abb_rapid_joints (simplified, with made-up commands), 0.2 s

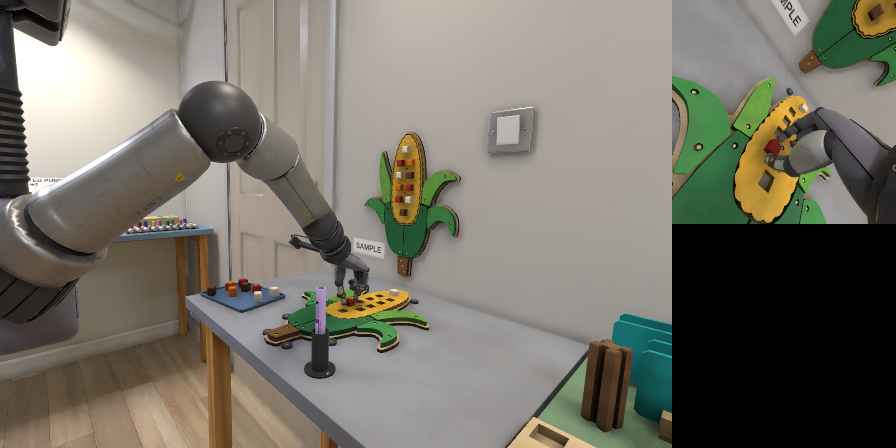R joints 138 28 24 97 -84 -30 60, 588 -160 30, 0 -1 -100, 100 -1 0, 11, tips 12 23 104, 13 57 105, 5 37 61, -8 34 55. Torso joints 607. Base. Camera 99 -676 286, 65 75 -13, 76 -65 2
MoveAbsJ [137.9,28.2,24.5,97.3,-84.3,-30.1,60.3], v10, fine, tool0;
g_MoveTo 11.5;
Set_thumb [12.4,22.5,104.3];
Set_index [12.9,56.6,105.5];
Set_middle [5.4,36.6,61.4];
Set_ring [-8.2,33.9,55.3];
Set_torso [606.7];
Set_base [0.0,0.0,0.0];

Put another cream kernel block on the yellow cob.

MoveAbsJ [141.0,28.3,26.1,98.0,-80.8,-33.1,57.8], v100, fine, tool0;
g_MoveTo 11.6;
Set_thumb [12.5,22.4,104.3];
Set_index [12.6,56.7,105.5];
Set_middle [5.4,36.7,61.8];
Set_ring [-8.2,33.4,54.9];
